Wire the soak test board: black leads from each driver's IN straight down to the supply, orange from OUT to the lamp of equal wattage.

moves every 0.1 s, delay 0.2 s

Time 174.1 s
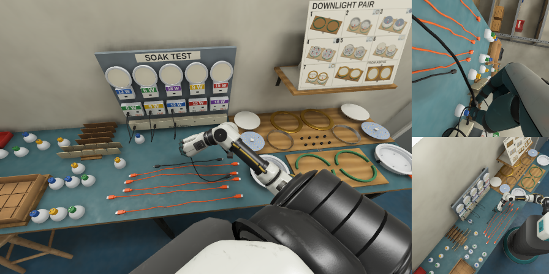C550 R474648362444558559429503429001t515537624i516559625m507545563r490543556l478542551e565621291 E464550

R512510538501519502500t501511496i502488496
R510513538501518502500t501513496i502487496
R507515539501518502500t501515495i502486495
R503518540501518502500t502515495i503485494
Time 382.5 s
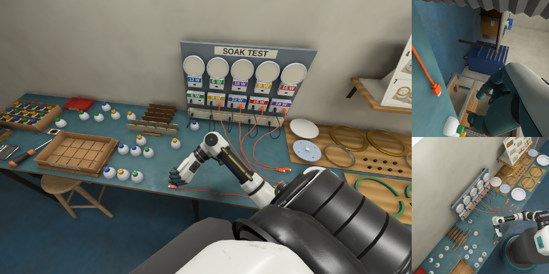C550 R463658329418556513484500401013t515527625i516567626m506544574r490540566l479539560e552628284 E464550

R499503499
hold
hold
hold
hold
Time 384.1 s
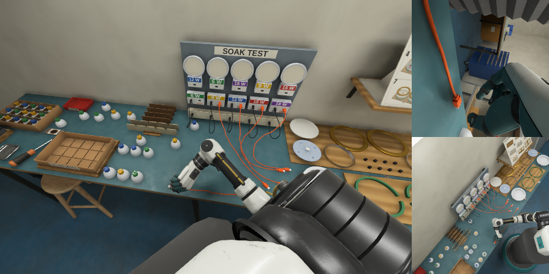C550 R463670327418556511487500401013t515527625i516567626m506544574r490540566l479539560e545631281 E464550

R499507499
R500502500
hold
Rt501500499
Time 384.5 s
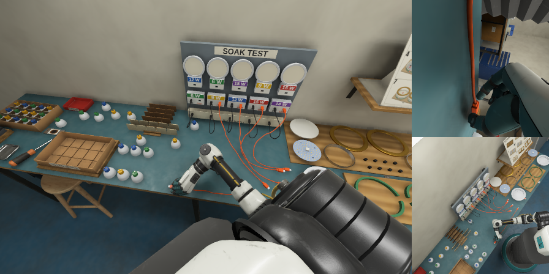C550 R463677327418556511487500401013t514527625i515567625m506544574r490540566l479539560e543631281 E464550

Rt501506499i500495500
Rt501506500
Rt501504500i501494500
Rt501504500i501492499
Rt501504500i501492499
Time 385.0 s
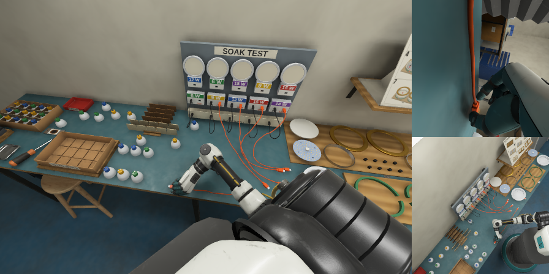C550 R463677327418556511487500401009t514531624i515566626m506544574r490540566l479539560e543631281 E464550

Ri501491499
Rt500504500i501491499
Rt500505500i501490499
Rt501503500i502489499
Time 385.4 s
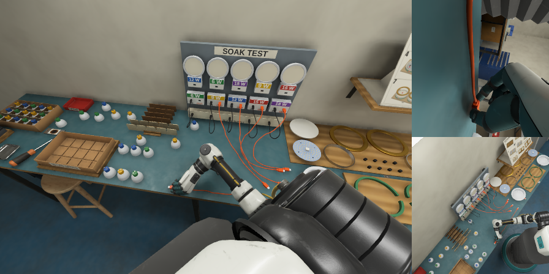C550 R463677327418556511487500401004t515535624i515564627m506544574r490540566l479539560e543631281 E464550

Rt501505498i502488496l500500499
Rt502512495i503482493m500500497r500500497l500500498
Rt502518493i504477491l501500497
R500500501t502517494i504478492m500500497r500500497
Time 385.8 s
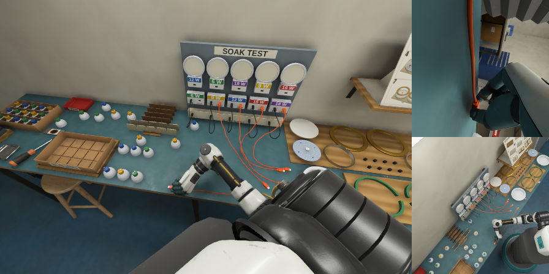C550 R463677327418556510487500401001t515536625i515562628m506544574r490540566l479539560e543631281 E464550

R502490502500501499500m500500497r500500497l501501497
R504478504501502499500i504478492m500500497
R509466507501506499500t502514495i503482493m500500497r500500497l500500498
R516460511501510498500t501509497i501487496m500500497r500500497l500500498
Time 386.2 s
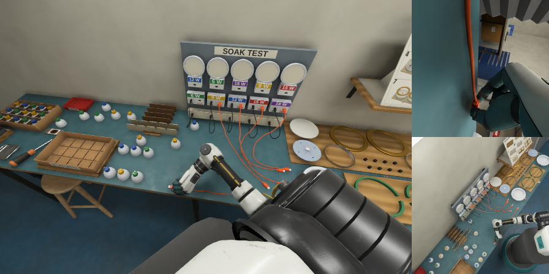C550 R463676328418556511487500401000t515537624i516560627m506544570r490540562l479539556e544631281 E464550

R519459517501514497500t501511496i501486495m500500497l500500498
R518462522501516496500t502514495i502485494m500500497r499501497l500501498
R516466525501518496500t502517494i503483494m500500497l500501498
R513470526501519497500t502518493i503482493
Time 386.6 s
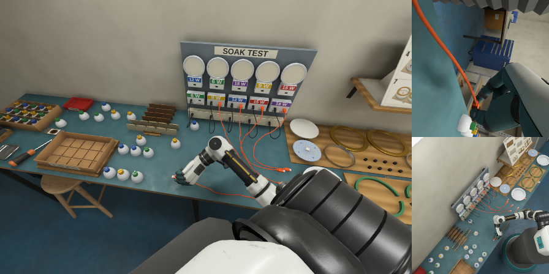C550 R469661333422558523473502404001t515536624i515559626m506544566r491540559l479540553e558626284 E464550

R512474529502519498500t503519493i503481493m500501498r500501499l500501499
R512477531502519498500t503518494
R512479533501519498500t502515495i503483494r500501499l500501499
R511481534501519499500t502517494i503481493r500501499
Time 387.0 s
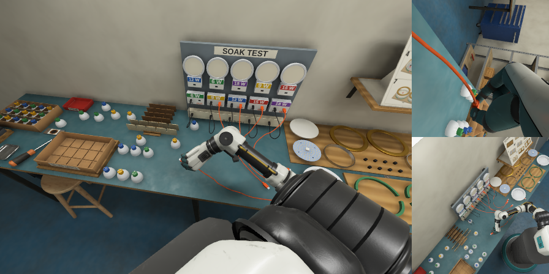C550 R476648345434562543449505414001t515536624i516559626m506545563r490541557l479541552e573617289 E464550

R511483537502519499500t502518494
R511485538502520500500r500501500
R510487539502520501500
R509489539502519501500
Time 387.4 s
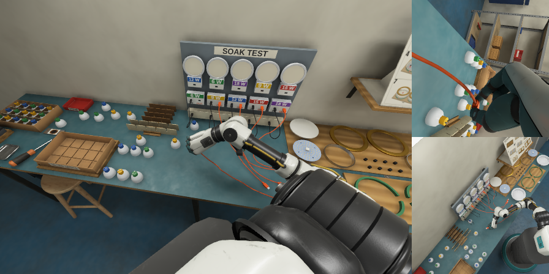C550 R482640361450562560427508432001t515536624i515559626m506545563r490542556l478542551e578610294 E464550

R508491540501519502500
R508494541501519502500
R506496541502519502500
R504497541502519502500
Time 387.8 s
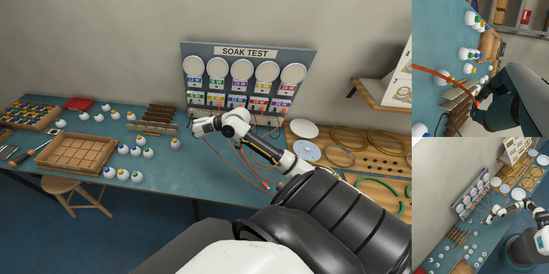C550 R487636378468560573411507455001t515536624i515559626m506545563r490543556l478542551e575611297 E464550

R501499542502520503500
R499502543501519503500
R496505544501519503500
R493507545501519503500
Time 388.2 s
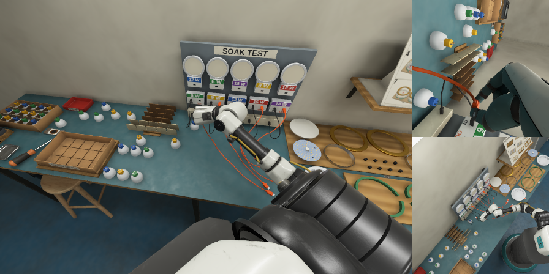C550 R491635397487558580402504481001t515536624i515559626m506545563r490543556l478542551e562618299 E464550

R491509542501516502500
R490509536501512501500
R491508527501507500500
R494505518501504500500
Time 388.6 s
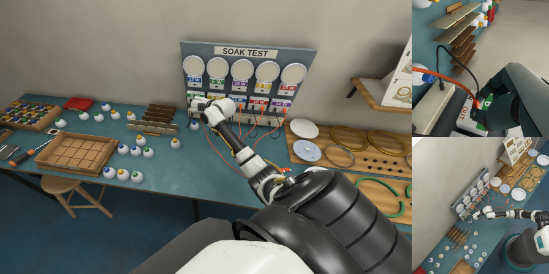C550 R490638416505558582400499507001t515536624i515559626m506545563r490543556l478542551e542621304 E464550

R497502508
Rt503515494i503483494
R499499498t503510497i502489497
Rt502509497i501490497
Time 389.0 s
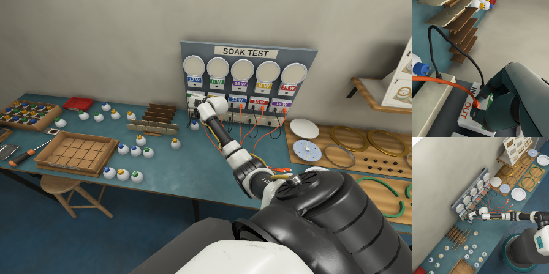C550 R488641425511557582401498515001t515536624i515559626m506545563r490543556l478542551e533619309 E464550

hold
Rm500500501l500500501
hold
R500498499
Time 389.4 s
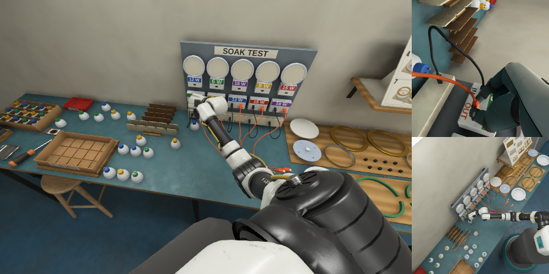C550 R487641425511557582401498514002t516536624i515560626m506545563r490543556l478542551e532619309 E464550

R501497501499499498500t501511497i502489497
R502496503498497497500m500500499l501500500
R501495503
R501497503i502488496
R501498503
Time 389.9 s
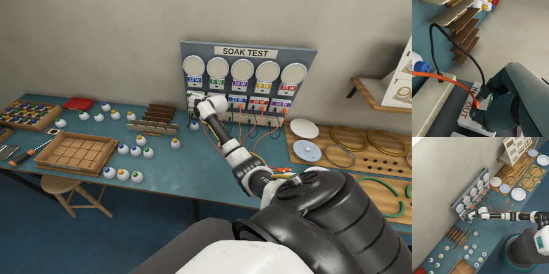C550 R488641426511558581401501513001t516536624i516560627m507545563r490543556l478542551e532618311 E464550

R501497504
R500497503500500500500t501513496i502487496
Rt501515495i502485495
R501498502t501517494i502483494
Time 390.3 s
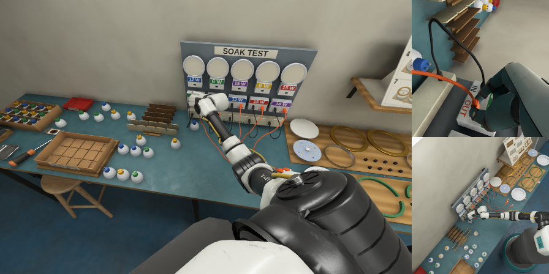C550 R488640427510558581401501512001t516536625i516560626m507545563r490543556l478542551e532617312 E464550

Rt501519493i503481493
Rt501521492i503479492
Ri503478491
R500498501
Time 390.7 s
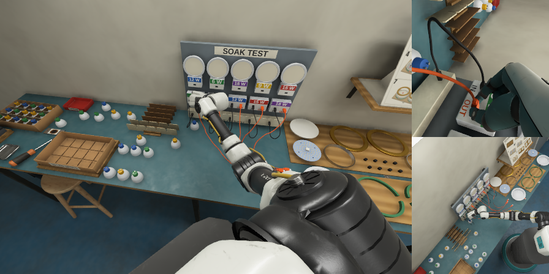C550 R488640428510559580401501512001t516536624i516559626m507545563r490543556l478542551e532616313 E464550

hold
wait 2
R501498503501500501500
R502498504t501525489i504475489
R503498506501500501500t502526489i505474489
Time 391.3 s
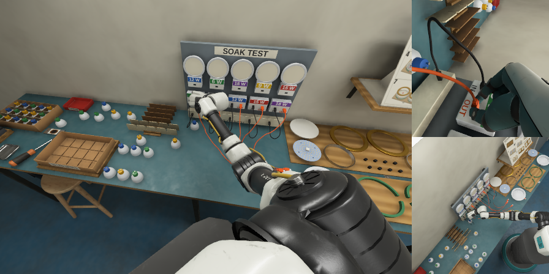C550 R488640428510559580401501512001t516536624i516559626m507545563r490543556l478542551e532616313 E464550

R502499507t501526488i504473488
R502498508t501525489
R502498508
hold
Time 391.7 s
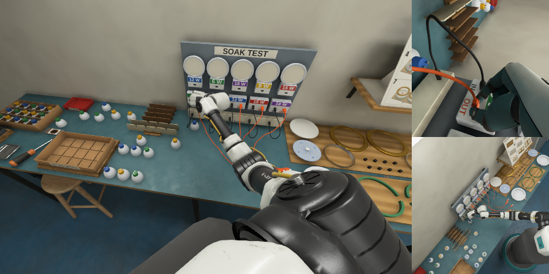C550 R489640429509559581401499511000t517537624i515559626m507545563r490543556l478542551e532616314 E464550

hold
hold
hold
R501499503t500519493i504479492
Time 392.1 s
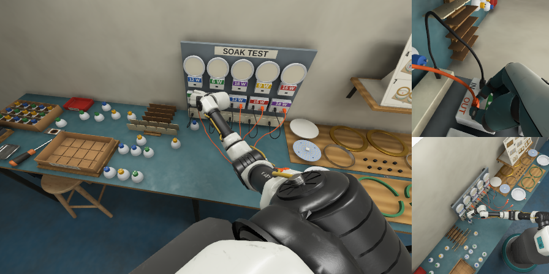C550 R489640430508559581401499511000t517537624i516559626m507545563r490543556l478542551e532615315 E464550

R500499502t500507498i501493498
R500499501t500499500i499501500
R500499499t499497500i497503500
R499499499500500500500t500495500i499504499
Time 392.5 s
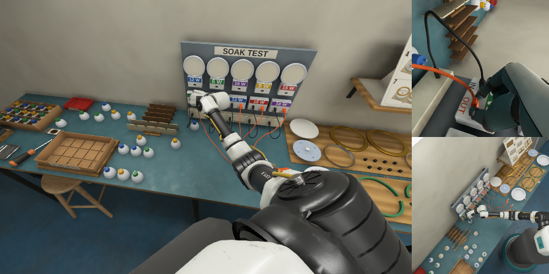C550 R489640430509558581401499511001t517537624i517560627m507545563r490543556l478542551e532615315 E464550

R499498497t499490500i499507499m500499505r500499502l501498502
R499495494t499493500i499506499m500499504r500498506l500499503
R499493491i500502499m500499507r500499505l500498506
R499491489t499499500i500499500m500500504
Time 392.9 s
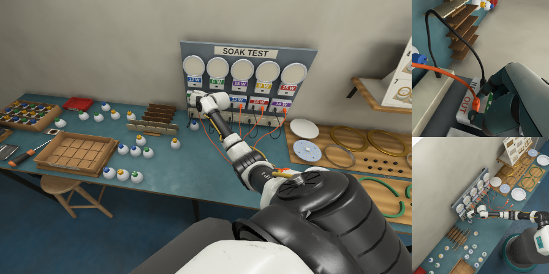C550 R489640429509558581401499511011t516529624i515567626m507544565r490542558l479541552e532615313 E464550

R499489486m500501504r500500502l500500503
R500486481500501500500m500500502r500500502l500500502
R504486476499503499500m500500502
R511485468499508499500m499500502r500500502
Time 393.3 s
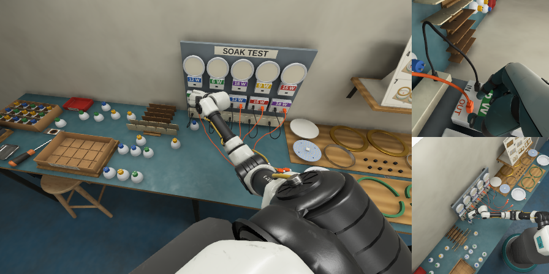C550 R488637425509558581401499511014t515527624i515568626m507544571r490541563l478540558e534617311 E464550

R519486462498512499500l501500501
R526490459498516499500m500500502
R531493460498519499500r500499501
R532497463499520499500
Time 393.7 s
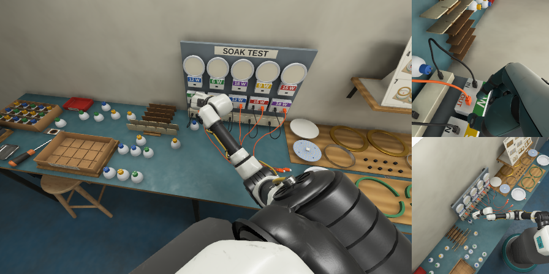C550 R495632411520560578403501524014t515527624i515567626m506544573r490541565l479539559e541622303 E464550

R533499465499520499500r500499501
R534501466499521499500
R534502468499520499500
R534503469499520499500
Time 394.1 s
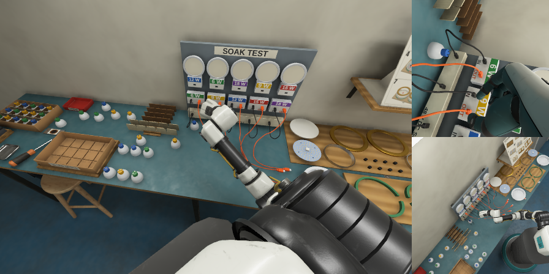C550 R510631395541561568414502550014t515527624i515567626m507544574r490540566l479539559e549627291 E464550

R534503469499520499500
R535505469500521498500
R535506470500521498500
R534506470500520499500
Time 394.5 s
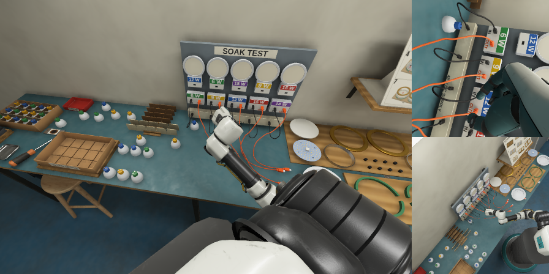C550 R525633382558562553431503573014t515527624i515567626m507544574r490540566l479539559e556628282 E464550

R534506470500520499500
R533507471500520498500
R533508471500520498500
R532509472500520498500
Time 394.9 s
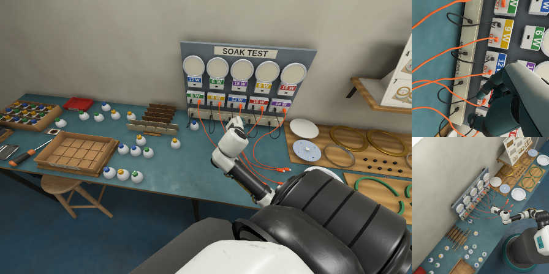C550 R540636368572561534455503589014t515527624i515567626m507544574r490540566l479539559e564626274 E464550

R532510472501520498500
R532511472501520498500
R532511472501520498500
R531513472501520498500
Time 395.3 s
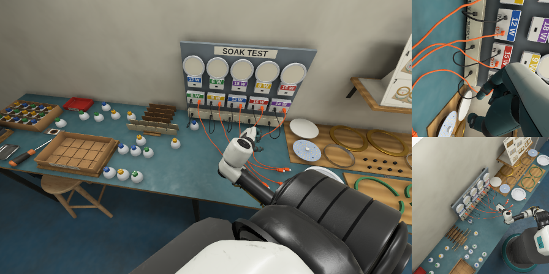C550 R555640355580559513483502598014t515527624i515567626m507544574r490540566l479539559e570624268 E464550

R531515472501520497500
R530518473501520497500
R528522474501519498500
R525526477500517499500
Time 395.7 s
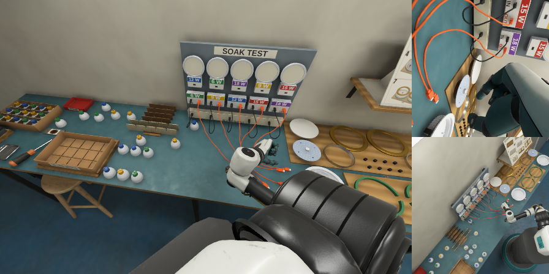C550 R568646343582557490512500599014t515527624i515567626m507544574r490540566l479539559e577620264 E464550

R520528481500514499500
R513525488500510499500
R506519493500505500500
R501510498
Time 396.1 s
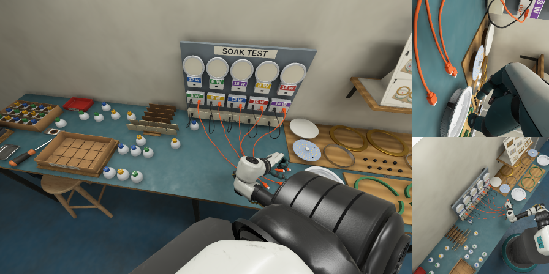C550 R579658333578556472534499594014t515527624i515567626m507544574r490540566l479539559e580618261 E464550

hold
hold
R499499500
R499501500i500499500
R498510500500501500500
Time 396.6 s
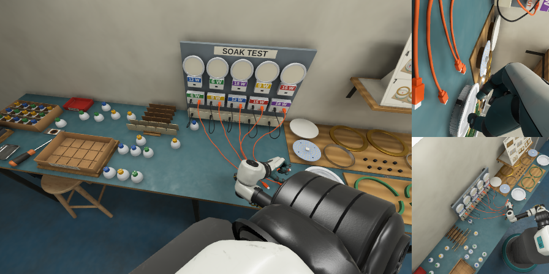C550 R580662332577556470537499593014t515527624i515567626m507544574r490540566l479539559e578619259 E464550

R498520501
R498527501499501500500
R498528501
R498524500500501500500
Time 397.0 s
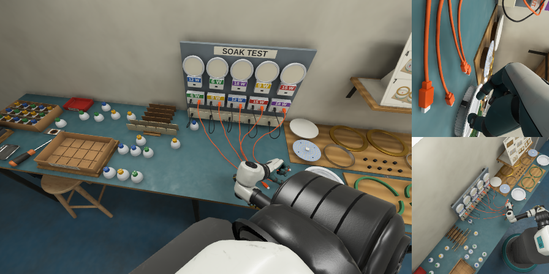C550 R580666332577556469538500593013t515527624i515567626m507544574r490540566l479539559e575621259 E464550

R499516499
R499507500
R499502500
Rt501501500
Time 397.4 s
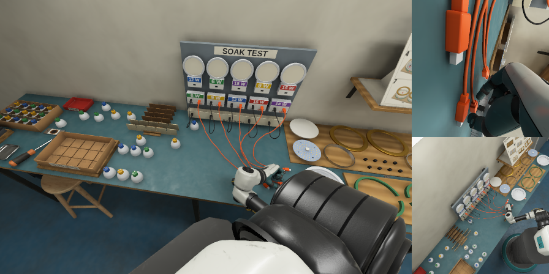C550 R580677332577556468539500592013t515527624i515567626m507544574r490540566l479539559e570624258 E464550

hold
Rt501505500i501494500
hold
Ri501493500
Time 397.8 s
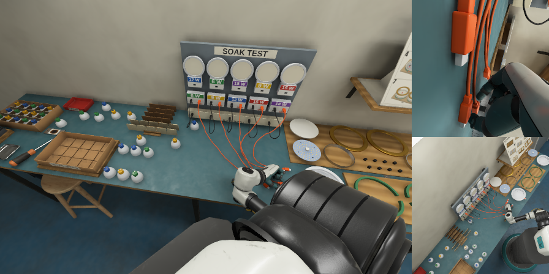C550 R580677332577555468539499592013t514527624i515566626m507544574r490540566l479539559e570625259 E464550

Rt501504500i501491499
Rt501504500i502491499
Rt501504500i502489499
Rt501504500
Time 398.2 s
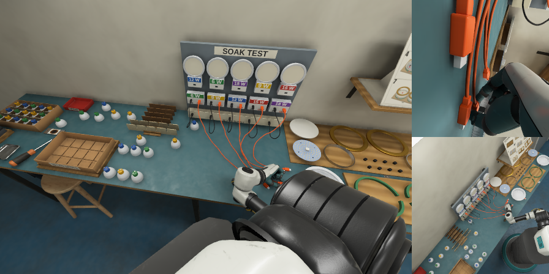C550 R580677333577555468539499592006t514532624i515563627m507544574r490540566l479539559e570625259 E464550

Rt501504500i502488498
Rt501501500i502490498
Rt501507497i502484495m500500499r500500499l500500499
Rt502513495i504479492m500500497r500500497l500500497
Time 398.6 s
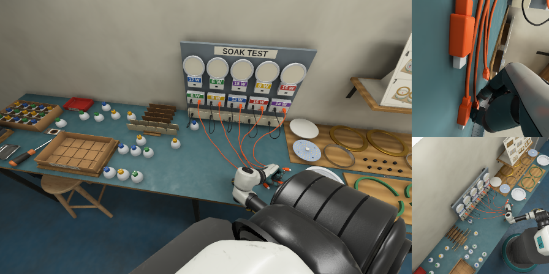C550 R580677333577555469538499592002t515535625i515561628m507544574r490540566l479539559e570625259 E464550

Rt502517494i504476491
R499500498499500501500m500500497r500500497l501500497
R498491498m500500497r500500497l501501498
R496480500499499501500m500500497r500500497l501501498
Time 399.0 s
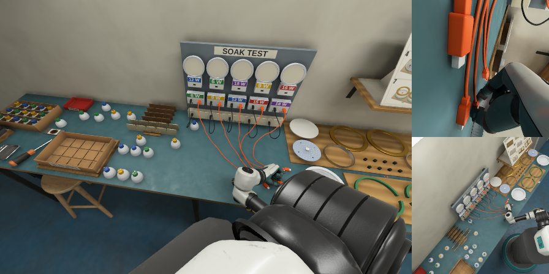C550 R580676333577555469538498592001t515536624i517559627m507544571r490540563l479539557e570625259 E464550

R493465505500497500500t504516495m500500497r500500497l500500498
R489457508500494499500t506511497i498484494m500500497r500500497l500500498
R486453510500492499500t507507498i497489496m500500497l500500498
R483451513500490499500t507509497m500500497r500501498l500501498
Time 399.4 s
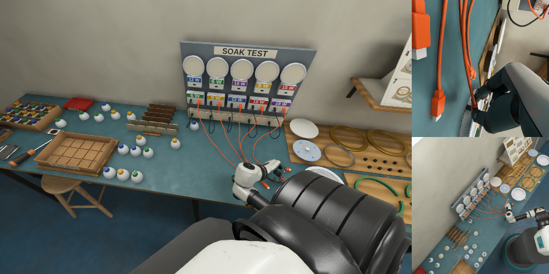C550 R578666334578556471535499594000t512535624i521557627m507544567r491540560l479540554e573622259 E464550

R480450516500487499500
R478452517500486499500t502511497i500490497m500501498r499501499
R476453518500485499500t500511497r499502499
R475455519500484499500
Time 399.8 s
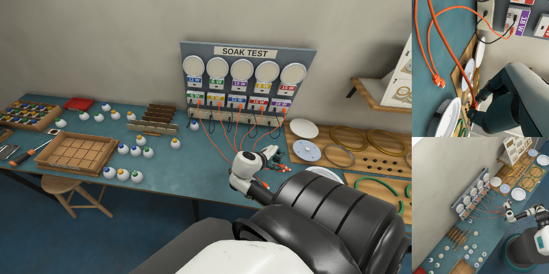C550 R571646340582555485519499598002t518533625i517557627m507544564r491541557l479541552e578619263 E464550

R473457520500483499500
R472458521500483500500
R471461521500483500500
R470463522500482500500
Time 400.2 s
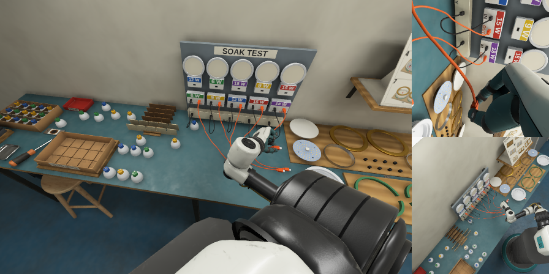C550 R561628349584554504496499600003t517533624i516558627m507545563r490542557l479541552e578619270 E464550

R469465524500481500500t500511497
R467466525500481500500i502488496
R467470525500481500500t500513496i502487495l500501499
R465472526500481500500t501515495i503485495r500501499
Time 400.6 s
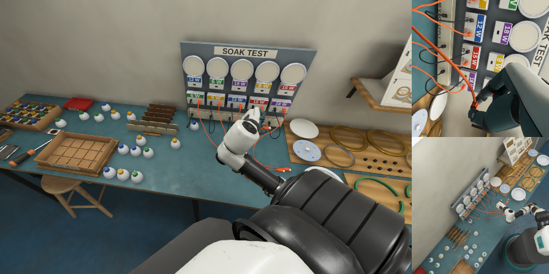C550 R549612359580555526469499595003t517534625i516558627m507545563r490542557l479541552e573620279 E464550

R465475526500481501500t501517494i503484494
R463477527500481501500t501518494i503482494
R463481528500481500500t502519493i503480492
R462484529501481500500
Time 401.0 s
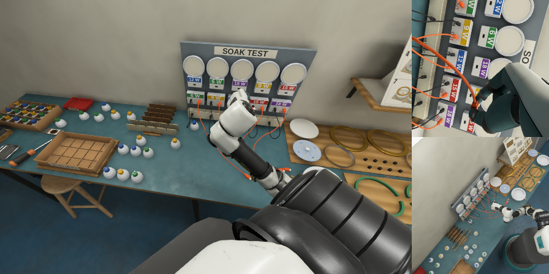C550 R535601371569555547445499583002t516534624i516558627m507545563r490543556l478542551e563622290 E464550

R462488530500481501500
R461492531500481501500t502518494i501480492
R461496532500482501500
R461500533500482500500
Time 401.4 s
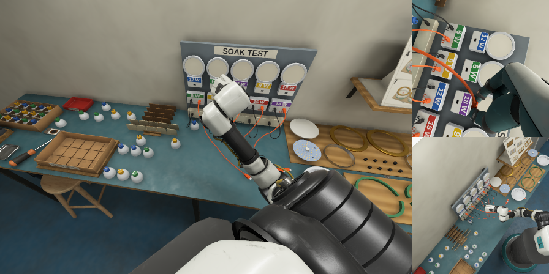C550 R519595385554555564424499565001t515535624i518557627m507545563r490543556l478542551e552622299 E464550

R461505533500482500500
R462509533499482501500
R464514533499483501500
R467519533500484501500
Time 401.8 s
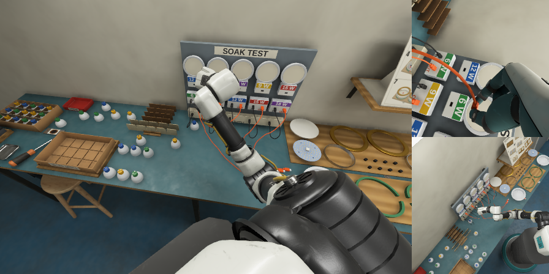C550 R502596400535556575410499543002t515534624i516557626m507545563r490543556l478542551e541620306 E464550

R470525532500486501500
R474528531499488500500
R480528528499491500500
R487526524500493501500t504518493i503481493
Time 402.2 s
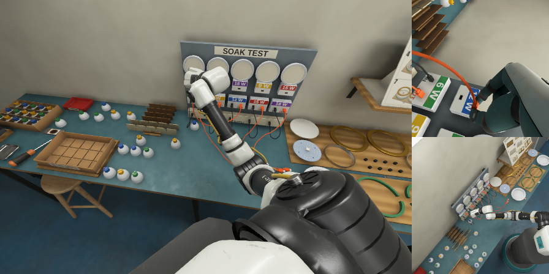C550 R487605414518557580403499522002t515534624i516557626m507545563r490543556l478542551e533617311 E464550

R493522518500496501500
R498516513
R499508506500499500500t502515495i503483494
Rt501510497i502488496
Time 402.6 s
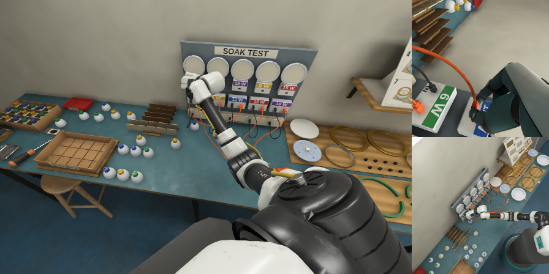C550 R482615424511557581401498514002t516535624i516558627m507545563r490543556l478542551e528615314 E464550

Rt501509498i502489497
hold
Rt501510497
Rr500500501l500500501
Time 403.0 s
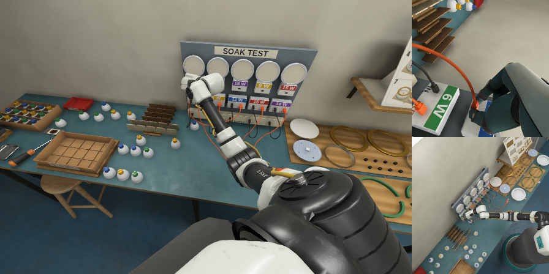C550 R482617426510557581401498513003t516534624i516558627m507545563r490543556l478542551e528614315 E464550

R500498498
R500498497
hold
R500498498
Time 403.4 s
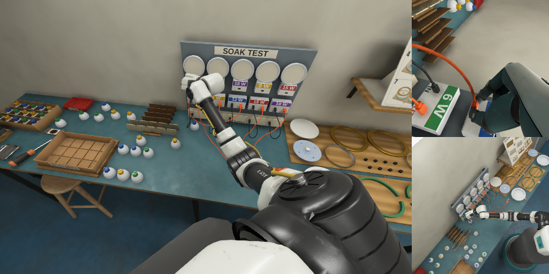C550 R482617425510557581401498513002t516534624i516558627m507545563r490543557l478542552e528614315 E464550

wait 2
R500497500502498499500t501511497
R501497502504496499500i501488496r500500499l501500499
R501497502
R501498502502499500500i502488496
